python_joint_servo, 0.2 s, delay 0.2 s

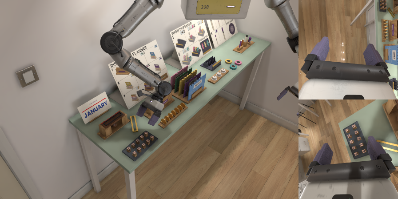R joints 39 51 -102 104 -3 -86 -27, 368 -356 171, 52 -52 -67, -82 -53 -23, 94. L joints 1 41 -11 103 79 -65 138, 442 286 299, 28 -67 -68, -82 -54 19, 94. Torso joints 745. Camera 1208 -382 1024, -75 4 -66, 5 100 0
right.servo_j([0.677, 0.885, -1.785, 1.823, -0.056, -1.493, -0.466])
right.gripper.move(0.094)
left.servo_j([0.014, 0.720, -0.184, 1.805, 1.376, -1.143, 2.401])
left.gripper.move(0.094)
torso.move(0.745)

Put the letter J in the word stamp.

right.servo_j([0.706, 0.911, -1.904, 1.818, -0.099, -1.490, -0.644])
